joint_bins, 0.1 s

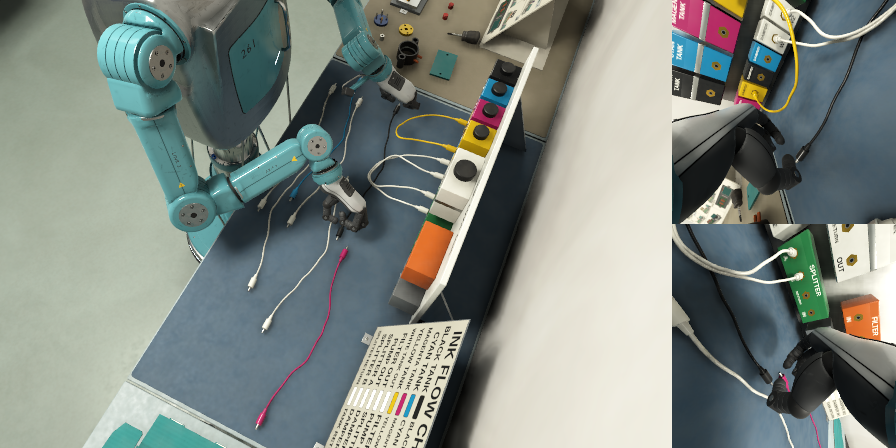R joints 18 22 -47 113 -18 -96 35, 413 -190 33, 0 -44 -90, 100 1 0, 10, tips 17 29 106, 18 65 108, 7 43 74. L joints 20 31 -51 118 -9 -94 44, 406 208 33, 1 37 -93, -100 2 0, 11, tips 18 -29 106, 18 -65 107, 7 -44 74. Torso joints 393. Base. Camera 550 -672 1088, -13 42 -90, 91 41 6

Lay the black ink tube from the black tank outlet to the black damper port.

125 130 130 127 130 137 131 27 128 128 128 128 128 128 128 128 128 127 127 127 123 126 133 130 28 128 128 128 128 128 128 128 128 128 128 128 128 128
